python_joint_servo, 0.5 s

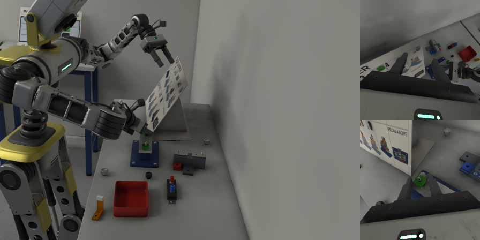R joints 75 2 -110 104 19 -49 -104, 359 193 79, 42 66 -63, 84 -54 0, 38. L joints -1 66 40 126 -89 87 0, 393 354 329, 66 -34 -67, -46 -89 0, 62. Torso joints 472. Base. Camera 681 -1250 821, -12 90 -42, 98 17 8
right.servo_j([1.313, 0.030, -1.918, 1.811, 0.325, -0.864, -1.811])
right.gripper.move(0.038)
left.servo_j([-0.013, 1.148, 0.696, 2.192, -1.559, 1.516, -0.009])
left.gripper.move(0.062)
torso.move(0.472)
base.move(0.000, 0.000, 0.000)

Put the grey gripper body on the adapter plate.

right.servo_j([1.404, 0.038, -1.858, 1.864, 0.442, -0.939, -1.806])
right.gripper.move(0.042)
